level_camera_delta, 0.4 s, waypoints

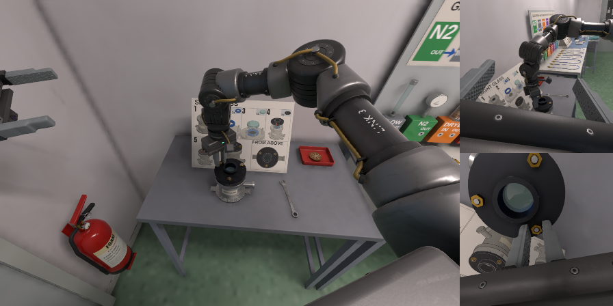R -35 500 491, 0 100 0, -80 0 -60, 18. L -340 166 330, 94 -4 34, 33 34 -88, 110. Base. Camera 641, 0 68 73, 100 0 0

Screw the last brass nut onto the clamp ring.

R499489500500390500500 L500500500 B500500500
